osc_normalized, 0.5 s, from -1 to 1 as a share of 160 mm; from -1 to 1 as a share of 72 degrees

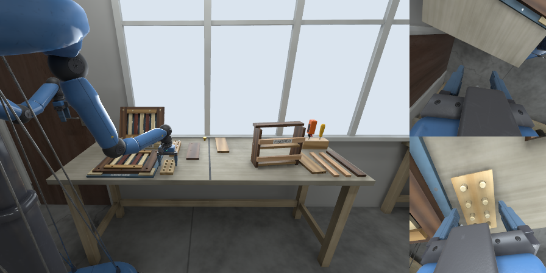R 359 -522 37, 0 1 -100, -23 -97 -1, 92. L 671 113 291, 6 -1 -100, -100 -1 -6, 63. Base. Camera -696 -516 648, 90 -21 -38, -23 -97 0

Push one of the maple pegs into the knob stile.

[-0.274, 0.180, 0.250, -0.003, -0.003, -0.001, -0.97, 0.000, 0.000, 0.000, 0.000, 0.000, 0.000, -0.33, 0.000, 0.000, 0.000]
